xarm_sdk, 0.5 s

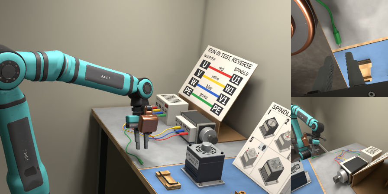R 445 0 875, -4 -34 -94, 99 -11 0, 22. Camera -230 -1234 1538, 45 83 -31, 89 -45 8
arm.set_servo_cartesian([444.9, 0.0, 875.4, 179.9, 20.1, 83.5])
arm.set_gripper_position(172)

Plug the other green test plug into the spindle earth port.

arm.set_servo_cartesian([446.3, 2.2, 818.8, 180.0, 20.1, 84.0])
